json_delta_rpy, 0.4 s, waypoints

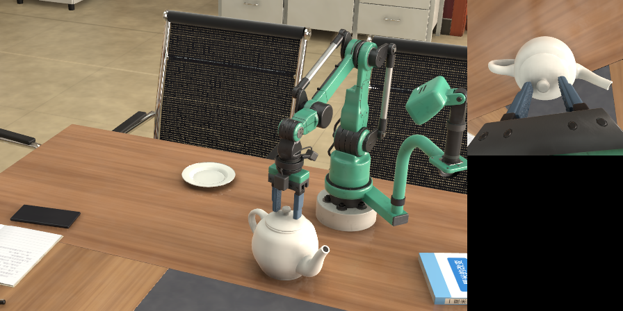R 236 141 147, 0 0 -100, -50 87 0, 40. Camera 896 1375 951, -36 -82 -44, -92 40 1

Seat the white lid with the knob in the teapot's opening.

{"arm": {"position": {"x": -0.8, "y": -1.7, "z": 14.0}, "rotation": {"roll": 0.1, "pitch": 0.1, "yaw": -0.5}}}
